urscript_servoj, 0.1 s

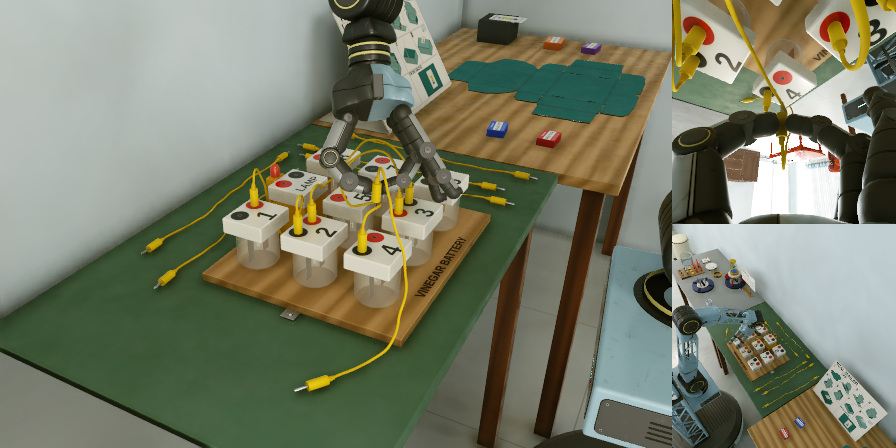R joints -3 7 -6 117 27 75 136, 499 101 171, -25 44 -86, -87 -49 1, 5, tips 0 -17 158, 30 95 176, 0 11 161, -30 101 174. Torso joints 265. Base. Camera 215 894 598, 35 -80 -50, -92 -40 0
servoj([-0.0596, 0.1269, -0.1062, 2.0461, 0.4690, 1.3075, 2.3821])
rq_move(247)
set_thumb([0.000, -0.017, 0.158])
set_index([0.030, 0.095, 0.176])
set_middle([0.000, 0.011, 0.161])
set_ring([-0.030, 0.101, 0.174])
set_torso([0.265])
set_base([0.000, 0.000, 0.0000])

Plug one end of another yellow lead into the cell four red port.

servoj([-0.0552, 0.1276, -0.1145, 2.0953, 0.5006, 1.2283, 2.4032])
rq_move(255)
set_thumb([0.000, -0.007, 0.152])
set_middle([0.000, -0.004, 0.152])
set_ring([-0.030, 0.107, 0.170])
set_base([0.000, 0.000, -0.0001])
